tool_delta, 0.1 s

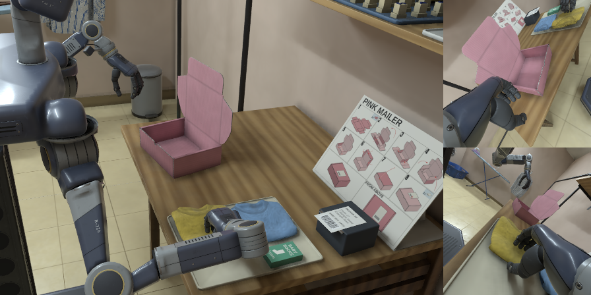R 19 785 930, -14 92 38, -31 -40 86, 39, tips 15 18 125, 21 72 125, 4 73 126, -12 74 122, -27 75 109. L -300 637 1502, 0 100 0, -98 0 19, 35, tips 15 -22 124, 21 -71 125, 4 -72 125, -12 -72 122, -28 -74 109. Base. Camera 1596, 3 49 87, 100 -5 0

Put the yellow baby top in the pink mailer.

R499517508499500500497t499503499i500501500m500500500r500500500l500500500 L500500500500500500499t500500500i500500500r500500500l500500500 B500500500
